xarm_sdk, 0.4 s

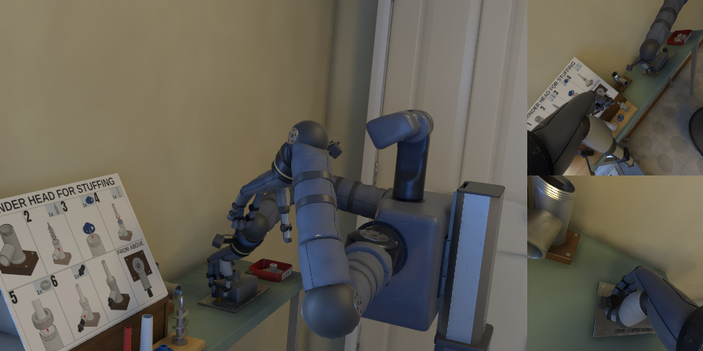R 495 62 45, 0 -1 -100, 93 -37 0, 15, tips 14 26 124, 15 67 125, 6 44 64, -10 41 58, -22 41 52. L 250 350 316, 0 0 -100, -94 34 0, 96, tips 15 12 123, 21 -106 124, 4 -106 125, -13 -107 122, -28 -104 102. Base. Camera -261 1520 669, 40 -90 -19, -91 -42 7
right.set_servo_cartesian([495.2, 62.3, 44.8, -179.9, 0.4, 68.6])
right.set_gripper_position(129)
right.move_thumb(14.2, 25.7, 124.1)
right.move_index(15.3, 66.8, 125.3)
right.move_middle(6.4, 43.7, 64.3)
right.move_ring(-9.8, 41.1, 57.6)
right.move_little(-22.2, 40.9, 52.5)
left.set_servo_cartesian([250.2, 350.5, 316.4, -179.9, -0.2, -109.8])
left.set_gripper_position(850)
left.move_thumb(15.1, 12.0, 123.1)
left.move_index(21.1, -105.7, 124.2)
left.move_middle(4.0, -106.2, 125.3)
left.move_ring(-12.5, -106.9, 121.5)
left.move_little(-28.1, -104.4, 102.2)
base.move(0.0, 0.0, 0.0)

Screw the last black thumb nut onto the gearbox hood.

right.set_servo_cartesian([493.7, 60.5, 45.1, -179.9, -0.1, 120.0])
right.set_gripper_position(127)
right.move_thumb(14.0, 26.7, 123.8)
right.move_index(15.3, 66.2, 125.3)
right.move_middle(6.3, 44.5, 63.5)
right.move_ring(-9.9, 41.2, 57.6)
right.move_little(-21.9, 40.8, 52.6)
left.set_servo_cartesian([250.4, 349.6, 316.9, -179.9, -0.1, -109.8])
base.move(-0.1, 0.0, 0.0)
